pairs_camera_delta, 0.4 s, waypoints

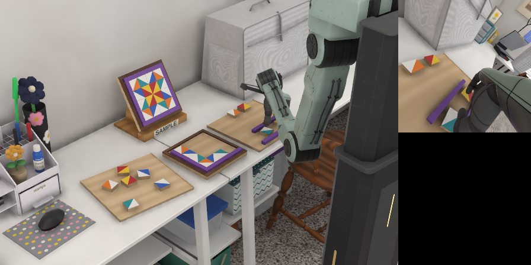R 281 -45 2431, -2 85 52, 51 -44 74, 26, tips 22 25 128, 22 88 130, 8 52 90, -13 48 80. Base. Camera 1283, 1 -85 -53

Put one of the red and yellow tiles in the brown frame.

position x=+36 y=-6 z=+39 rotation rx=+0.1 ry=+12.5 rz=+6.8 grip=+1 thumb thumb_x=+0 thumb_y=-1 thumb_z=+0 index index_x=+0 index_y=+0 index_z=+0 middle middle_x=+0 middle_y=+0 middle_z=+0 ring ring_x=+0 ring_y=+0 ring_z=+0 | base forward=+0 left=+0 turn_left=+0.0
